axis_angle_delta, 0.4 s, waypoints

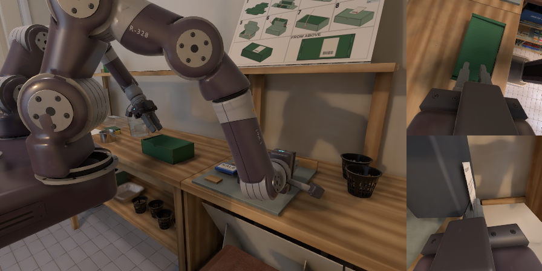R 519 -398 883, 98 7 -17, 17 1 99, 4. L 505 178 906, 10 -60 -79, -99 -10 -5, 25. Base. Camera -79 -604 1134, 72 64 -27, 66 -75 -3

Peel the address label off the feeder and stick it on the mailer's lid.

right position: 0.0 -0.9 0.8; rotation: -0.36 0.93 0.03 0.7; gripper: 0.0
left position: 0.1 0.0 0.0
base: 0.0 0.0 0.0
